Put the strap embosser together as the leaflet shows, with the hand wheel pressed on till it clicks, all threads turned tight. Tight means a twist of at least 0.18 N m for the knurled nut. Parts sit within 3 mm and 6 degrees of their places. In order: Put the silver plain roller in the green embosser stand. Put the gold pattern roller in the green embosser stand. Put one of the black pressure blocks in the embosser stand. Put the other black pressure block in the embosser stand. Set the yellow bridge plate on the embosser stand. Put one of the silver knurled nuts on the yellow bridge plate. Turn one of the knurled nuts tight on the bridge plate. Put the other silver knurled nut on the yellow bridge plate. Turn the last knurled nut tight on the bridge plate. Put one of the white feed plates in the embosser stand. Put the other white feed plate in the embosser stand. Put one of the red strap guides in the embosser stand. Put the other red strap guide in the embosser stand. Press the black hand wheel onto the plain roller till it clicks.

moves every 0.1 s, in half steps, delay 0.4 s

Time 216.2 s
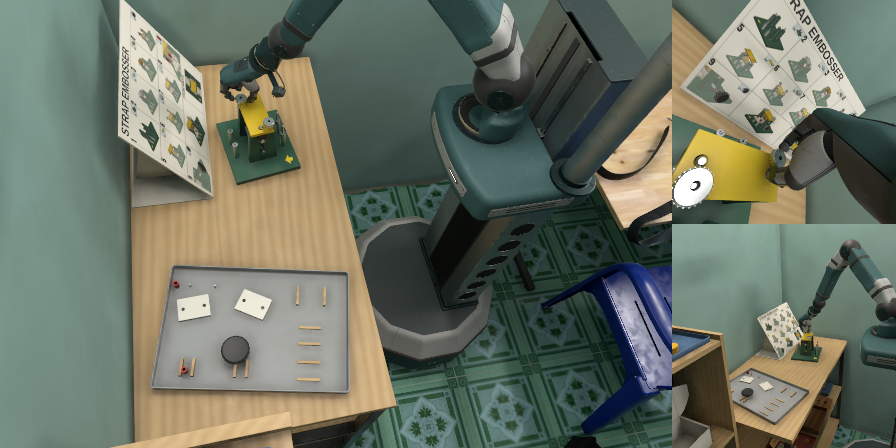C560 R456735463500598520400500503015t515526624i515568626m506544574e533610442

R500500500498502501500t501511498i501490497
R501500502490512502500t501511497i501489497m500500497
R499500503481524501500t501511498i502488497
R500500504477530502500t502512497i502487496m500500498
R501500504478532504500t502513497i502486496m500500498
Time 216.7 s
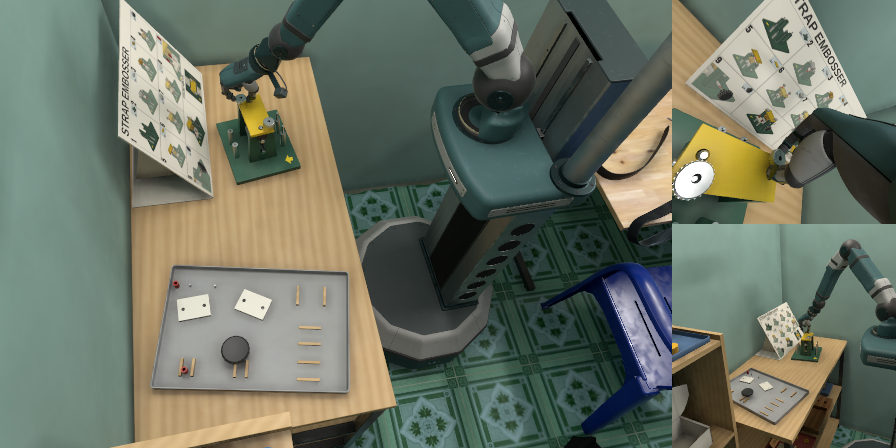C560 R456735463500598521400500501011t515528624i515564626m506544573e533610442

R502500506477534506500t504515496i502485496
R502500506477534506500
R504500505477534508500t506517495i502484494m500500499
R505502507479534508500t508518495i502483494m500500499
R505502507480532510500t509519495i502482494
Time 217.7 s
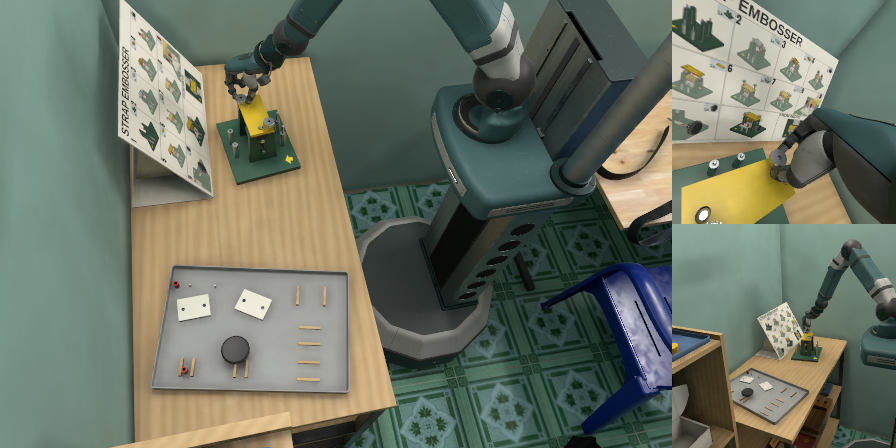C560 R456735464491599486414500551009t510530624i515563626m507544568e533610444

hold
Rt509525491i503475490m500500498
Rt507520494i503481494m500500499
Rt503507498i501493498m500500501
Rt500499500i500501500m500500501
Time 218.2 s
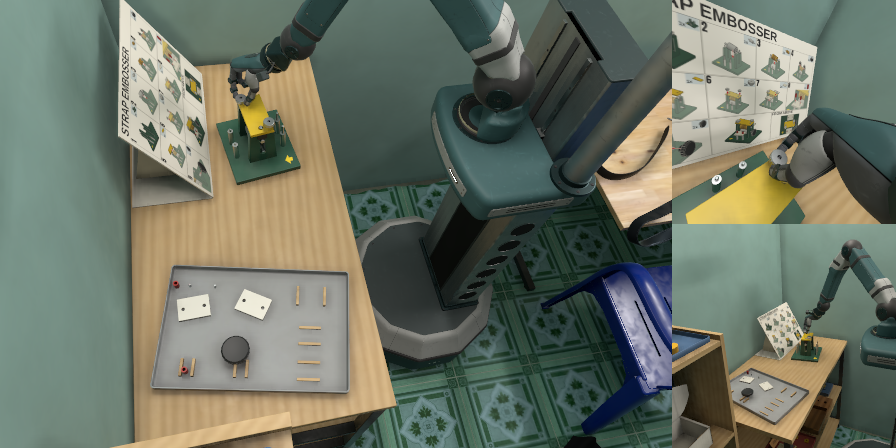C560 R456735464481596478424500564009t512530624i515563625m507544567e534610445

Rt500497500i500503500
Rt501495500i500505500
Rt502494500i500505499m500500502
Rt503496500m500501503
Rt502499500i500501500m499501504
Rm499500502
Rt501501500m500500502
Rm500500502
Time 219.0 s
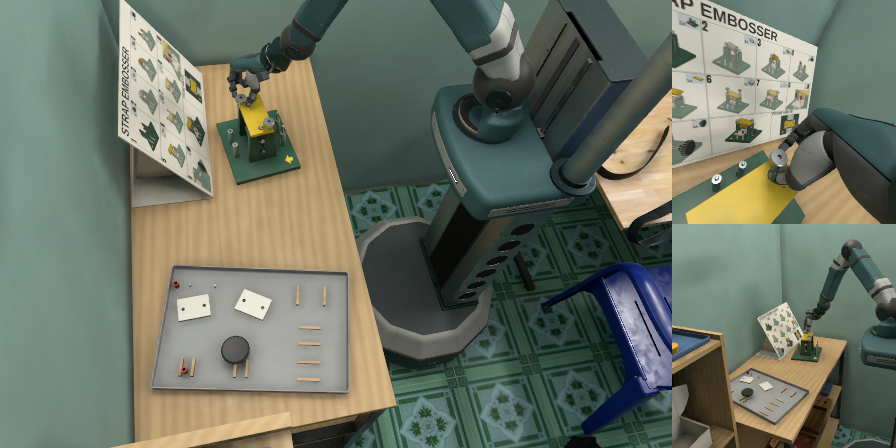C560 R456735464481596478423500564017t513525624i515569626m507544567e534610445

Rm500500502
Rm500500502
R500498500502498499500
R497498499512482491500m500500501
R496498495522466485500m500499501
R495500493528456483500
R495500493531452484500
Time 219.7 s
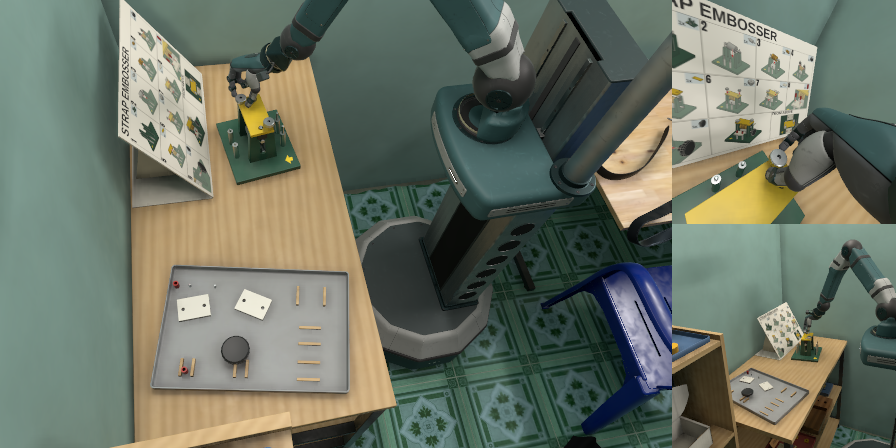C560 R456735464481596478423500564018t515524624i515570626m506544573e534610445

R495500493533450486500
R497498492533450490500
R500500494533452492500
R500500494532456495500t500504500i500494500
R500500496521472499500
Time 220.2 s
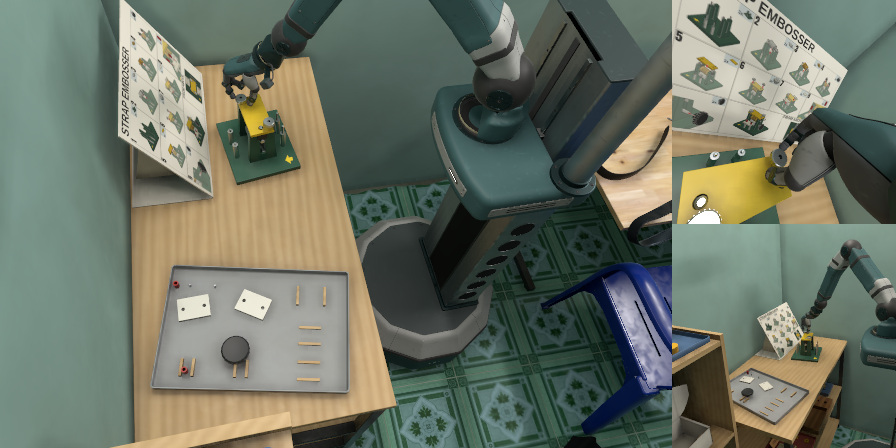C560 R456735464498600496406500535018t515524624i515570626m506543574e533610444

Ri500494500
R499500498502498499500t500503501i500496500
Rt500503500i500499499
Rt500505499i501492498
Rt501518494i503479493m500500498
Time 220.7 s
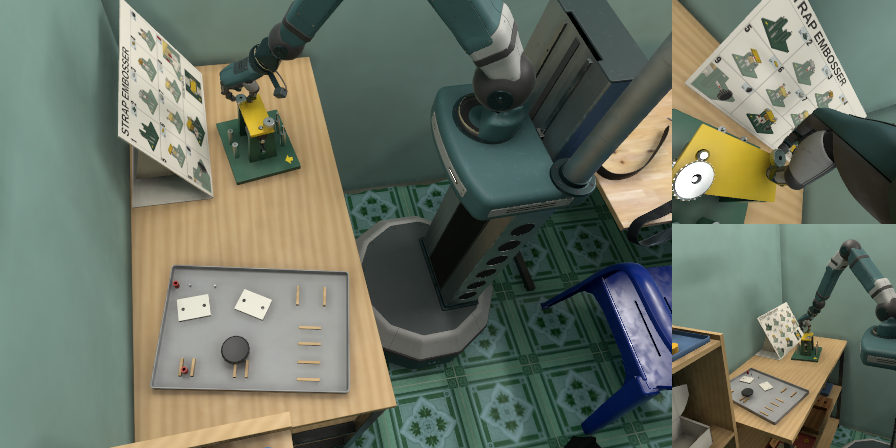C560 R456735463500598521400500501013t515527624i515566626m506543574e533610442

Rt503530488i506468486m500500497
R500502500498502501500t504534485i507465483m500500497
R501500502490514502500t504534485m500500497
R501500502482526502500m500500497
R500500504477530502500i507465483m500500497
R500500506478532504500m500500497
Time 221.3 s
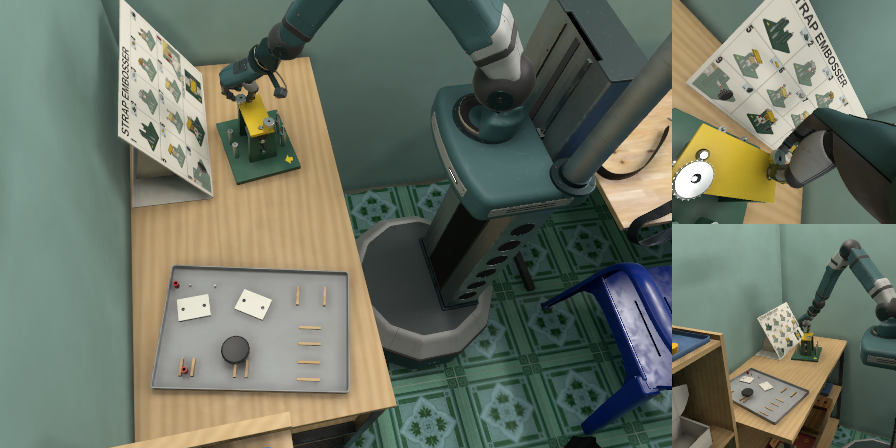C560 R456735463500598521400500501009t515529624i515563625m506543572e533610442

R502500506478534504500
R503500508477534506500t509534485m500500497
R505500507477534508500
R505500507478534510500t512534485i506467483m500500497
R505502509480532510500
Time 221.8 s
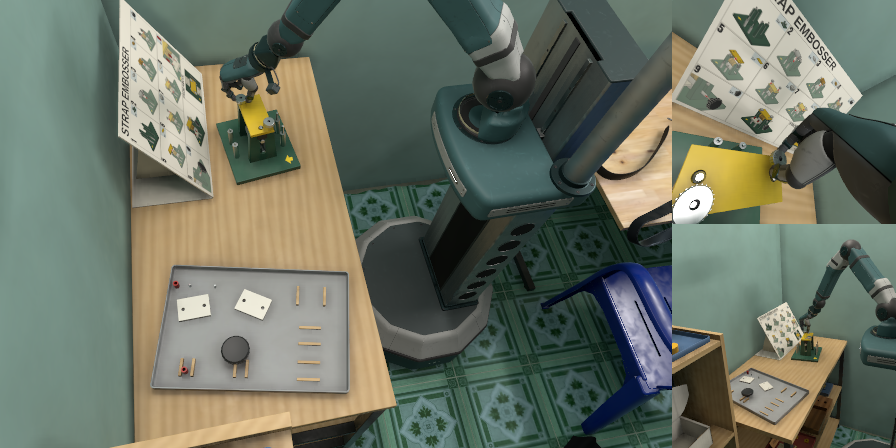C560 R456735463501600506402500521008t511529624i516562625m507544568e533610443

R507502508480532510500t516534485m500501498
R507502508481532511500
R507502508481528513500
R507502506488518509500t518533485
hold
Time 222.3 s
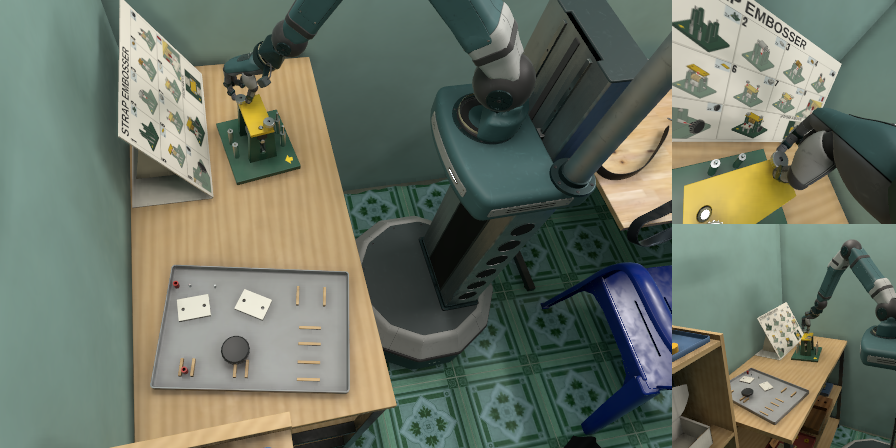C560 R456735463492599487413500549007t507530623i517562625m507544564e533610444

Rt519533485
hold
R500500500
R499500498
Rt519533485i506467484
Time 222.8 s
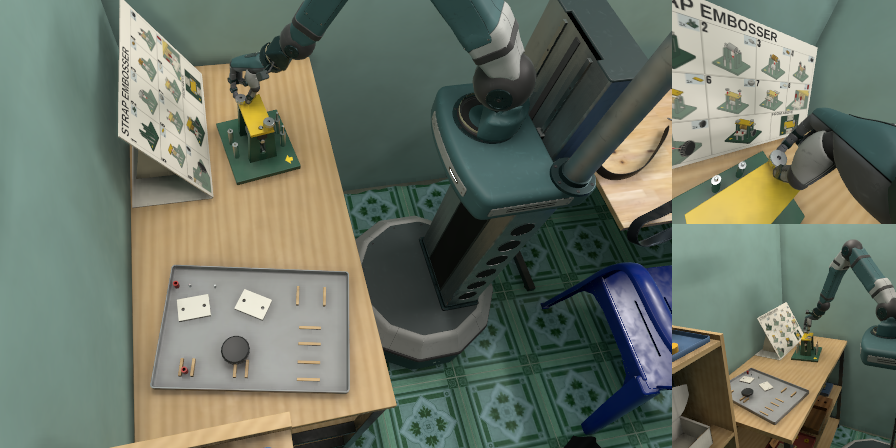C560 R456735464481596478423500564007t507531623i516562625m507545563e534610445

hold
Rt515530488i505471487
Rt508513497i502487496
Rt500499500i501500500
Rt501497500i501502500
Rt502495500i501504500
R501500502t505493501i500506500m500499504
R501500504t507494501i499506499m500500506
Rt506497501i499503500m500500507
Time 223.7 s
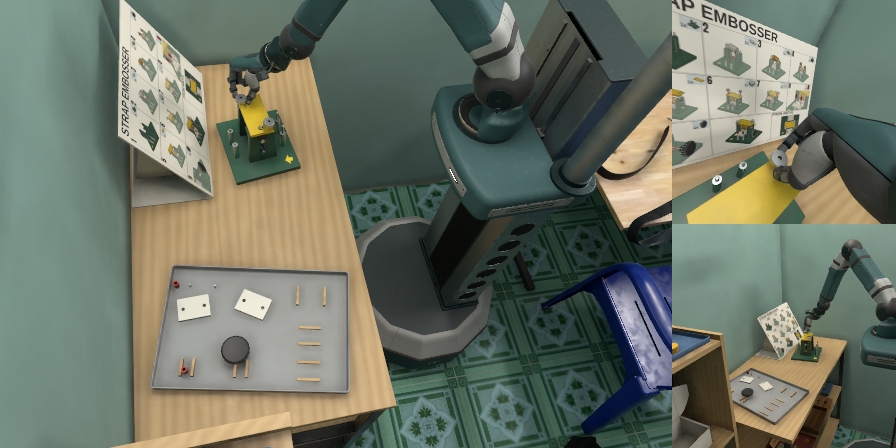C560 R456735464481596478423500564010t506530623i516564626m507545563e534610445

Rt504500501i499500500m500500506
Rm500499505
Rm500500502
Rm499500502
hold
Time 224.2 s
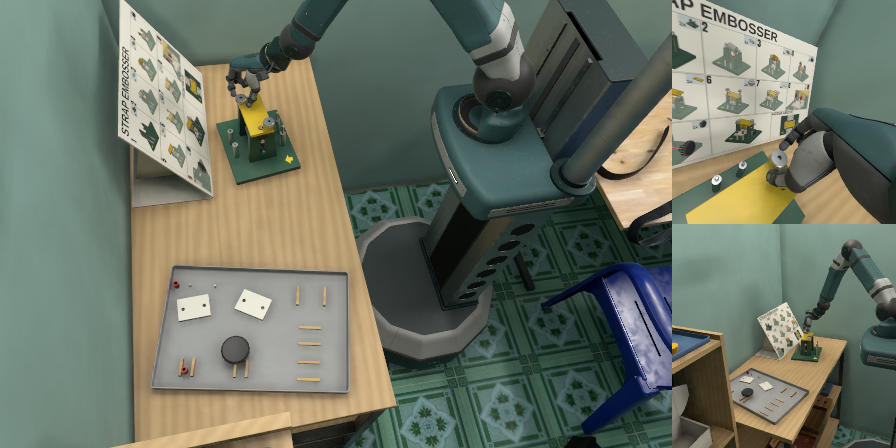C560 R456735464481596478423500564020t514523624i515571625m507544569e534610445

hold
R499500498509486495500m500500501
R497500497520468486500
R496500495528456483500
R495500493530452483500
R497500492531452486500
R497498492533450490500
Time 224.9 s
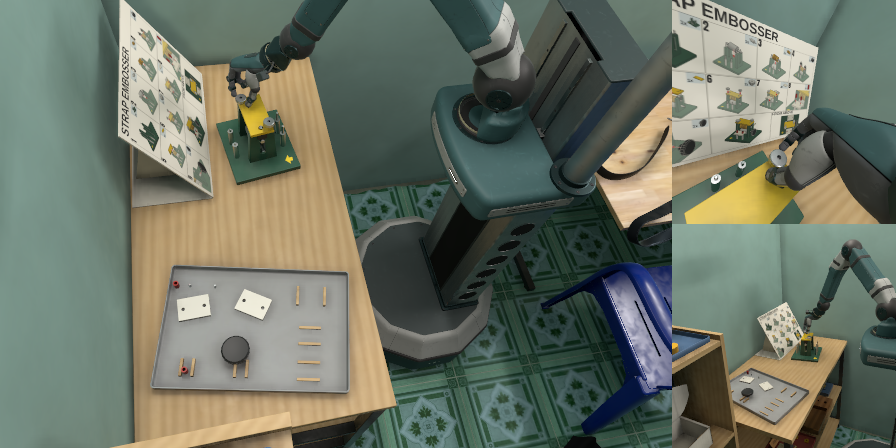C560 R456735464484596479421500562018t515524625i515570626m506543574e534610445

R497498492533450492500
R499500492534452494500t501504500i500495500
R500502494523468498500t501506500i500494500
Ri500494500
R500500500502498499500t500502500i500494500
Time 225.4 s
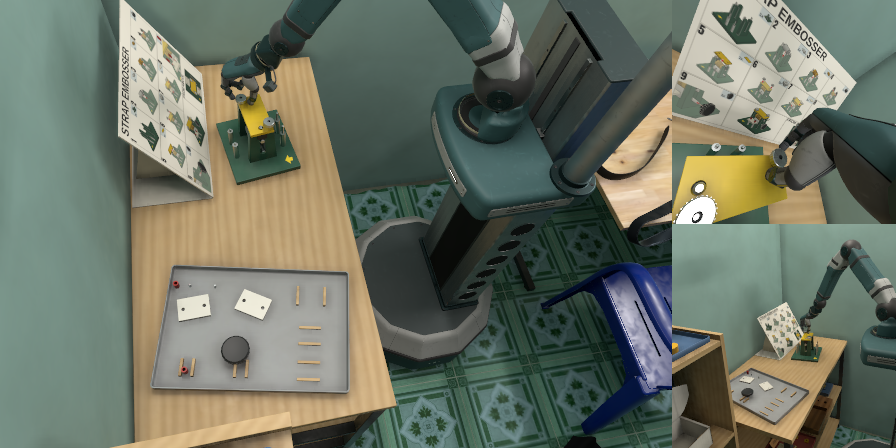C560 R456735463501600504403499524018t515524625i515570626m506543574e533610443

Rt500505499i500495499
Rt500508498i501492498m500500499
Rt500511497i501490497m500500498
R499500503492510501500t501512497i502489497m500500497
R500500504484524502500t500512497i502488497m500500497
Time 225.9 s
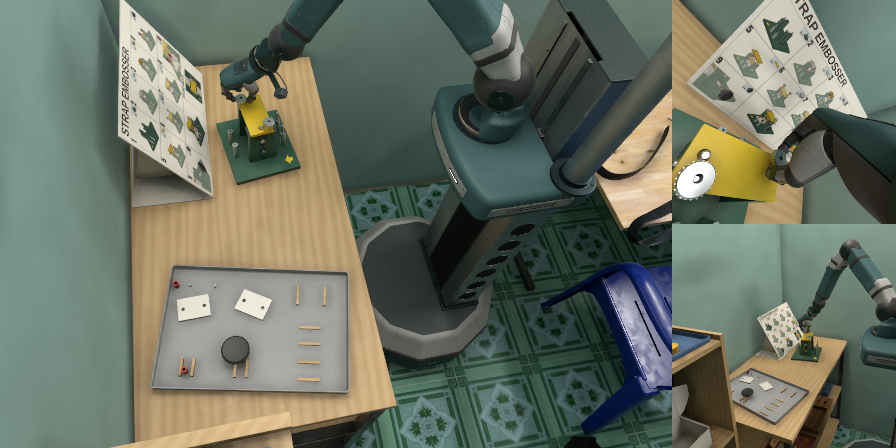C560 R456735463500598521400500501013t515527625i515566626m506543574e533610442

R500500504478532504500t501513497i502487496
R500500504476532505500t502513497i502486496m500500498
R502500506476534505500t503514496
R502500506477534506500t504516496i502485496m500500498
R504500505479532508500t505517495i502484495
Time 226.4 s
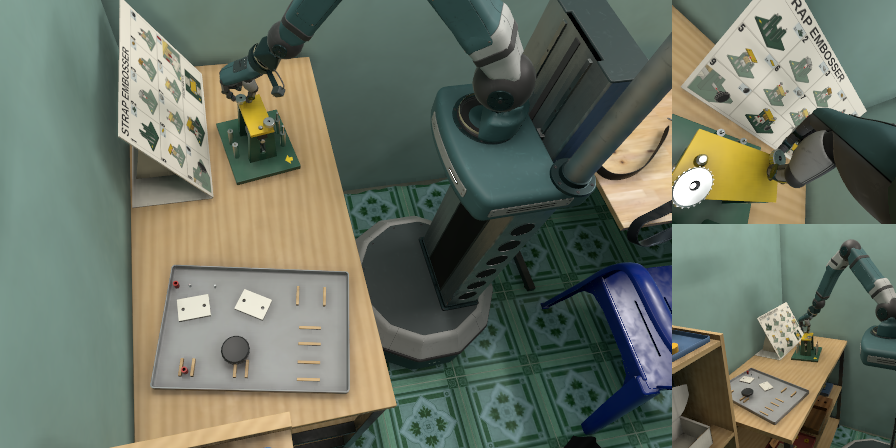C560 R456735463501599515400500508010t515529624i516564626m506544571e533610442

R505500507480532510500t507518495i502483494
R505502507478532510500
R505502507479532512500t509520494i501481493m500500499
R507502506481532511500
R507502506481530511500t512522493i502480492
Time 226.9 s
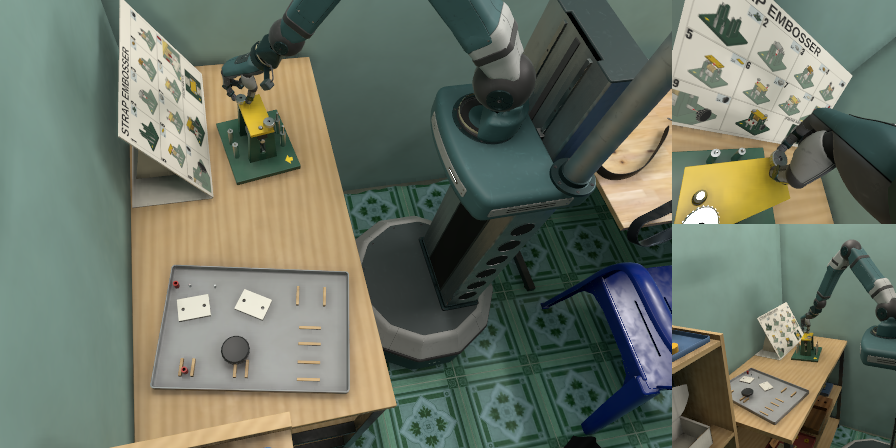C560 R456735463498600495407500537009t511529624i516563626m506544569e533610444

R503500503486520509500t512522493i504479492m500500499
Rt513523493i504478492
Rt513524492i504477491
R500500500t513525491i503475490m500501499
hold
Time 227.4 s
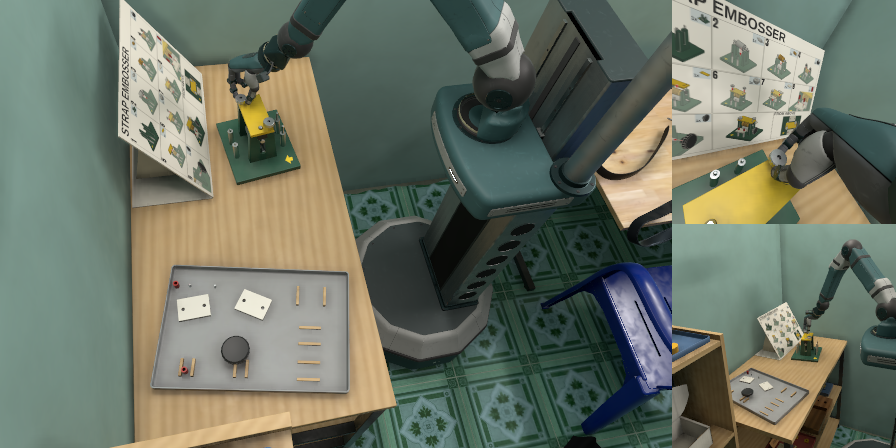C560 R456735464484596479421500562008t509530624i515563626m506544568e534610445

Rt513527490i504474489m500500499
hold
Rt510529489i504472488m500500499
Rt509529488i496470485
Rt509530487i496469484m500501499
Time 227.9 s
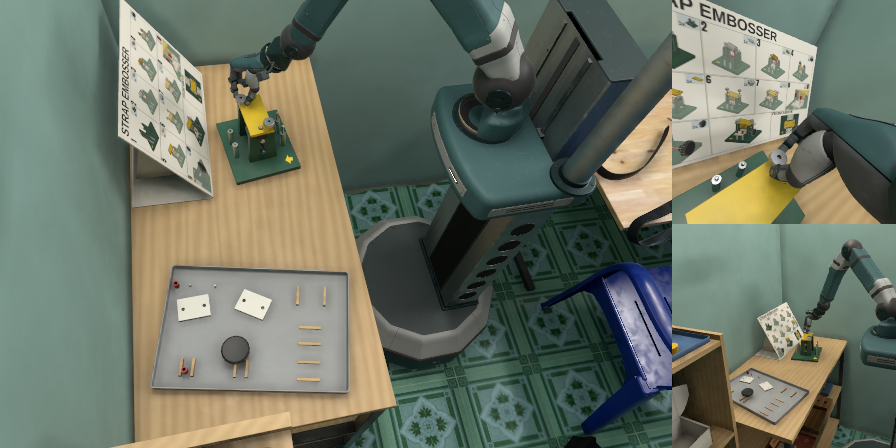C560 R456735464481596478424500564009t513530624i515563626m506544566e534610445

Rt502530487i504470486m500500499
R514500510t494522490m500500499
Rt495507497
Rt494497502i503485493m500500502
R518498502499500498500t491481506i500501499m500499505
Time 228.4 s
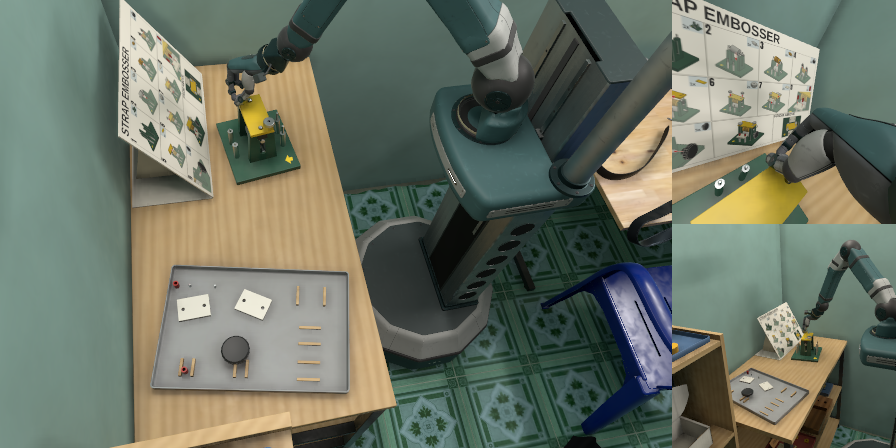C560 R454735463481596478423499564000t526548618i517556624m506545565e533610444

R518498502t490470508i498513502m500499508
Rt489468508i497516502m500499507
Rt487461509m500500505
R519498495t485458509i499505501
Rt483456508
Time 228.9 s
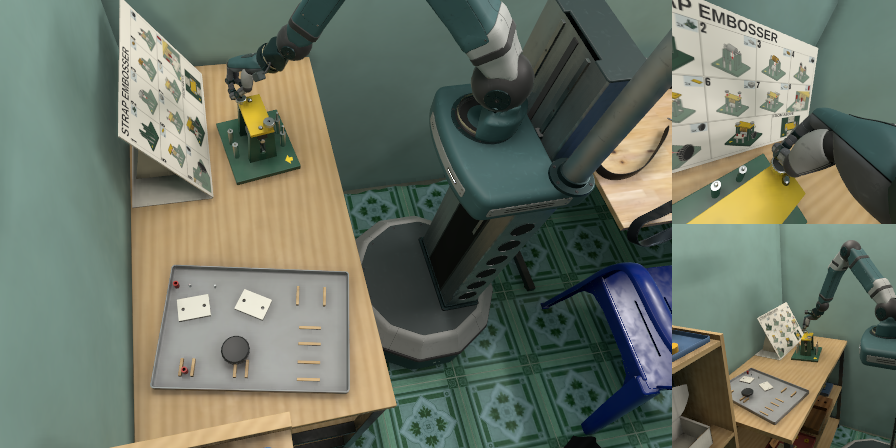C560 R454735464481596478424500565000t527554615i517557623m506544568e533611445

Rt480456505
Rt483480500
Rt499508500
Rt505519501
Rt507518500
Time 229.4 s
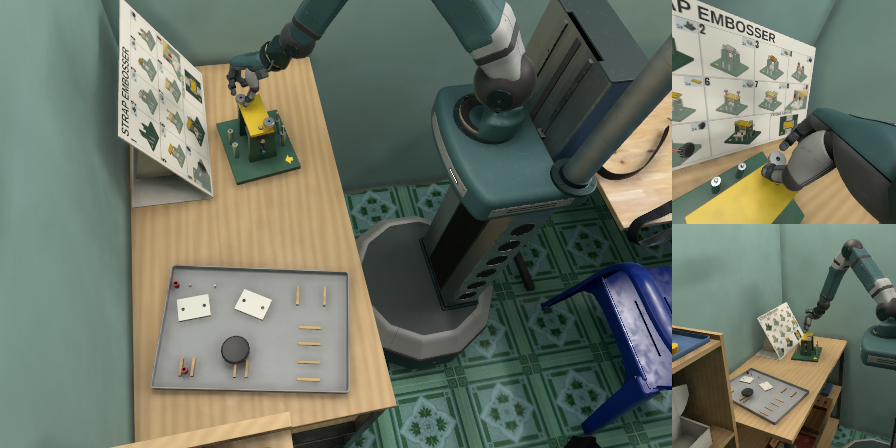C560 R457734464481596477424500565027t517515625i515571626m507543574e534610445

hold
hold
R497500499512482491500
R497498497524464485500
R494498496530454483500
